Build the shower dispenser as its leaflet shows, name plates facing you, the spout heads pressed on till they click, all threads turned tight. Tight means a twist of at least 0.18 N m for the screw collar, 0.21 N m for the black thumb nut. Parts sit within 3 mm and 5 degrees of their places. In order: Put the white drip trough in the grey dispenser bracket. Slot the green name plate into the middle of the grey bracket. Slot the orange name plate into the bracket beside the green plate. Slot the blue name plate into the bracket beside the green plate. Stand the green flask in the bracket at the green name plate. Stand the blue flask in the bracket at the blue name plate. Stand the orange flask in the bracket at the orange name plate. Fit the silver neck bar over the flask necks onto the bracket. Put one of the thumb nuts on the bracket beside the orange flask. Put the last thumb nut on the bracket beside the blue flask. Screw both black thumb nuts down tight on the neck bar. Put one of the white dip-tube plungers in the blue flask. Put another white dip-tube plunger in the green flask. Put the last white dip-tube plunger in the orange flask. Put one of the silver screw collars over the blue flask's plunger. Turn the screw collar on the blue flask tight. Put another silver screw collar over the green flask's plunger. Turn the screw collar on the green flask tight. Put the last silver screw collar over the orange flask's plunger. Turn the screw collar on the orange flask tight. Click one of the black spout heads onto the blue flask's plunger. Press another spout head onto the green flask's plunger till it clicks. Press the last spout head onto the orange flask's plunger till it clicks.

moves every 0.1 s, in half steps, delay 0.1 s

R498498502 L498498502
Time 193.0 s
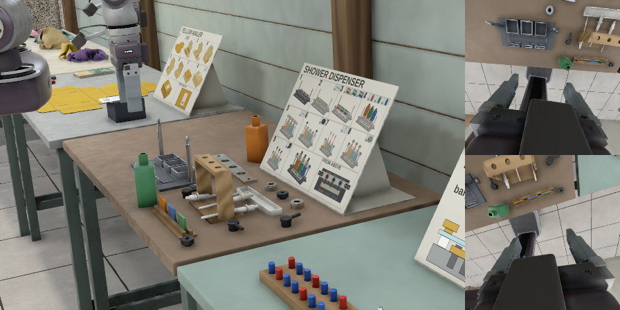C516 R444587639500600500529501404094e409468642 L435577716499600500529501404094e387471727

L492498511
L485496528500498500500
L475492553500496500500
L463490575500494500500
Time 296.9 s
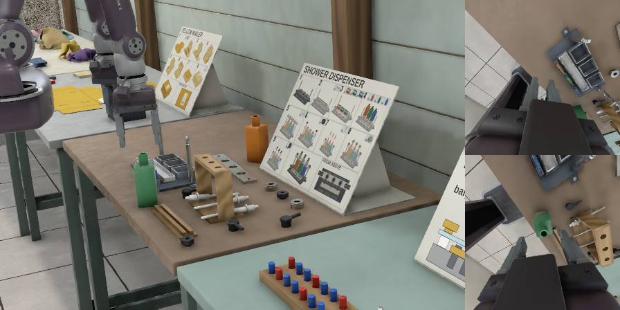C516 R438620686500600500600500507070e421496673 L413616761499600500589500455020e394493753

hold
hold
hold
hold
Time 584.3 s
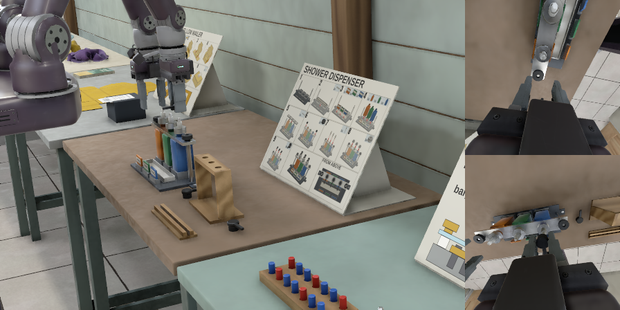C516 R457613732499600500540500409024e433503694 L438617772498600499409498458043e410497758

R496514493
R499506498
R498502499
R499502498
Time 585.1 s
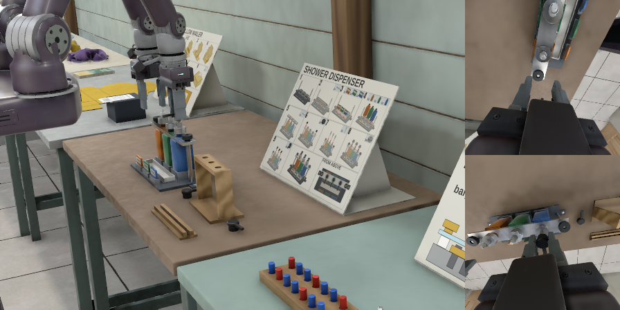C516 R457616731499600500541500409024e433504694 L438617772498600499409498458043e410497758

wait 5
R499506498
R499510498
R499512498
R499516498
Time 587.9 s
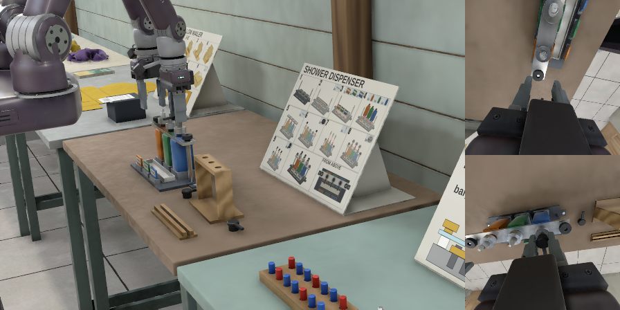C516 R457618731500600500541500409024e434505695 L438617772498600499409498458043e410497758

hold
hold
R497506497
R497502497498498499515
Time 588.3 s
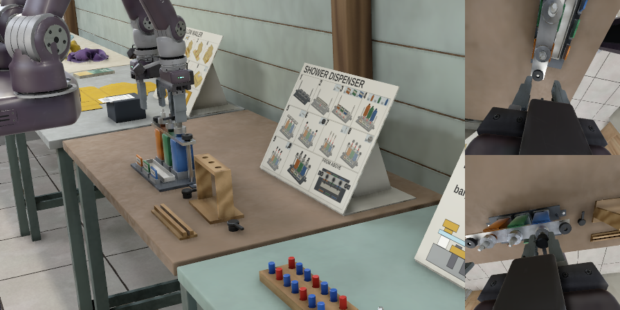C516 R457618731499600500541500409024e434506695 L438617772498600499409498458043e410498758

hold
R499500498500500500500
hold
hold
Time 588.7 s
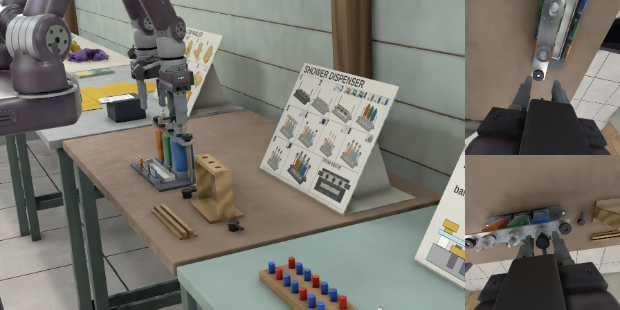C516 R457619731500600499541500409039e434506695 L438617773498600499409498458043e410497758

hold
hold
R499480498 L498498501502494501500
R500458492500498500500 L496498505502486501500
R507446469500486500500 L493498509501476498500
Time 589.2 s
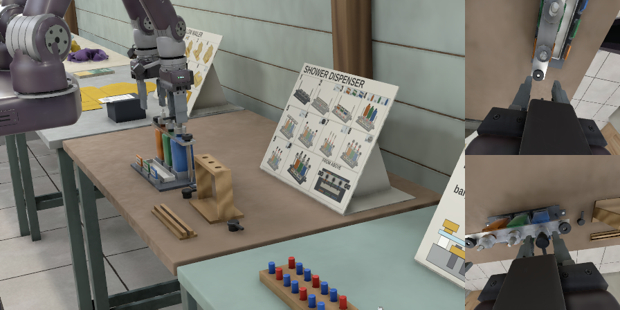C516 R457617731500600500541500409039e433505695 L438617773498600499410498456043e410497758

R515448444500474500503 L492498512501470498500
R524468421500466500500 L492498514500466500500
R530492407499462502500 L491498516502466501500
R531504401498462501500 L491500518502464501500
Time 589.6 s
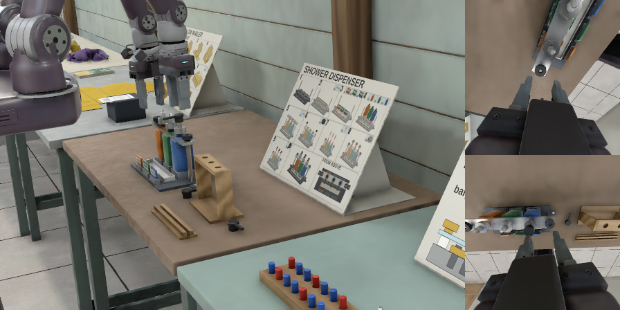C516 R461608718500600500558501419042e434495683 L436617776499600499423498436043e409497760

R531506401498462499500 L491500516500464500500
R531506401498462499500 L491498516500464500500
R529506400498462499500 L489498516502464501500
R530506398498462499500 L489498516502464501500
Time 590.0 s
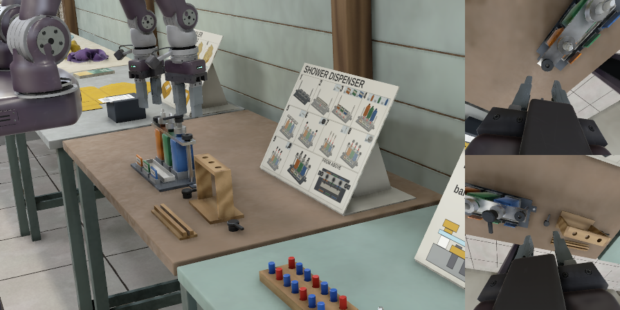C516 R469609698499600500579501438042e438493672 L434617780499600499443499418043e408498763

R531506401498462499500 L491498518500466500500
R529506400498462499500 L491498518500466500500
R529506400498462499500 L491498516502464501500
R529506400499464498500 L491498516502464499500
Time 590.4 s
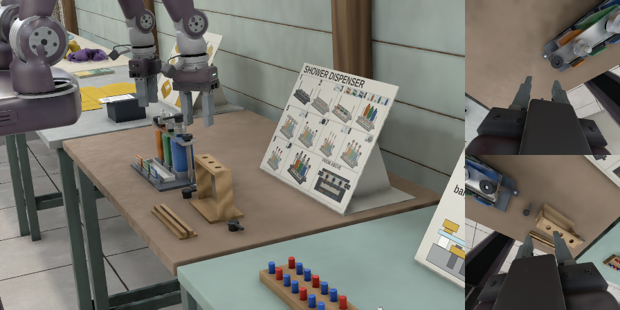C516 R475610678499600501593502462042e443493661 L433617784499600499466499406043e406498765

R531506401499464498500 L491498518501464498500
R529506400496462499500 L491498518500464500500
R529506402496462499500 L491498516500466500500
R531514403498462499500 L491500516502468501500
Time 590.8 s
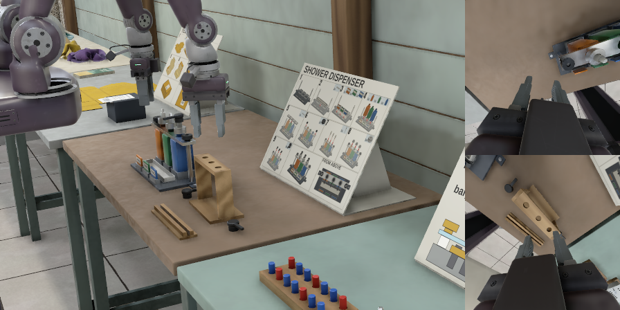C516 R482612657499600501599501489042e447495650 L431617788499600500493500400043e405498767

R530524407498462499500 L492500514502470501500
R525548418498462499500 L493498511500478500500
R520570435498462499500 L496498507500486500500
R511586460499462498500 L497498503
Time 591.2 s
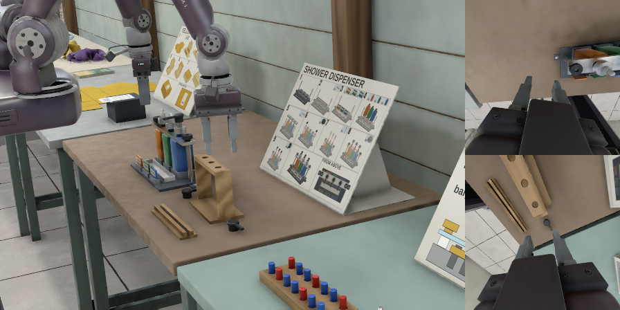C516 R488617641499600501599501513042e453500642 L430617790499600500511500401043e405499769

R505594481499462498500
R500594494499464498500 L498498501501500498500
R498584499499470498500
R498564499499480498500 L498500499500500500500
